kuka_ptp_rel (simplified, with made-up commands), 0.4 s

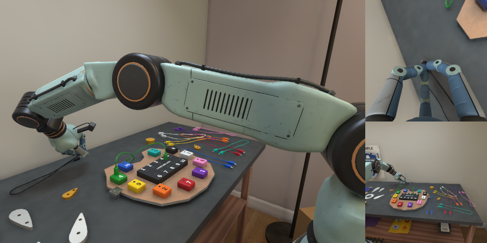R joints -13 63 39 -47 68 -81, 711 5 822, 25 -61 -75, -29 70 -66, 2, tips 0 -6 143, 12 2 144, -9 2 144. Torso joints 189. Base. Camera 32 391 1143, 53 -80 -27, -83 -56 3

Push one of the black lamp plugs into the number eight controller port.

PTP_REL {A1 1.73, A2 -8.15, A3 11.86, A4 3.57, A5 -4.73, A6 0.23}
GRIP(27.7)
SET_index({index_x -1.2, index_y 1.4, index_z -0.1})
SET_middle({middle_x 0.0, middle_y 1.0, middle_z 0.0})
